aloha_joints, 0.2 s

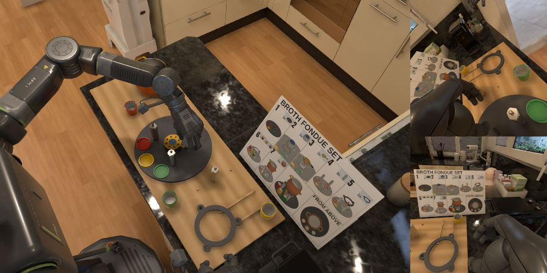R joints 118 99 -109 139 68 -59 82, 366 -311 229, 22 48 -85, 91 -43 0, 35, tips 15 21 124, 24 71 125, 6 72 125, -10 40 66, -22 39 60. L joints 96 33 -101 82 121 -54 -44, 506 71 150, -1 0 -100, -13 99 1, 40, tips 15 -20 124, 24 -74 125, 6 -74 125, -10 -40 66, -21 -39 60. Torso joints 387. Base. Camera 244 -437 1074, 30 45 -84, 84 -55 0
[1.673, 0.582, -1.770, 1.438, 2.115, -0.942, -0.770, 0.41, 0.015, -0.020, 0.124, 0.024, -0.074, 0.125, 0.006, -0.074, 0.125, -0.010, -0.040, 0.066, -0.021, -0.039, 0.060, 2.065, 1.734, -1.895, 2.424, 1.193, -1.033, 1.430, 0.37, 0.015, 0.021, 0.124, 0.024, 0.071, 0.125, 0.006, 0.072, 0.125, -0.010, 0.040, 0.066, -0.022, 0.039, 0.060, 0.387, 0.000, 0.000, 0.000]

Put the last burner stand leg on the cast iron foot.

[1.772, 0.512, -1.906, 1.508, 1.959, -0.724, -0.314, 0.41, 0.015, -0.020, 0.124, 0.024, -0.074, 0.125, 0.006, -0.074, 0.125, -0.010, -0.040, 0.066, -0.021, -0.039, 0.060, 2.066, 1.734, -1.894, 2.423, 1.196, -1.034, 1.428, 0.37, 0.015, 0.021, 0.124, 0.024, 0.072, 0.125, 0.006, 0.071, 0.125, -0.010, 0.040, 0.066, -0.021, 0.039, 0.060, 0.386, 0.000, 0.000, 0.000]
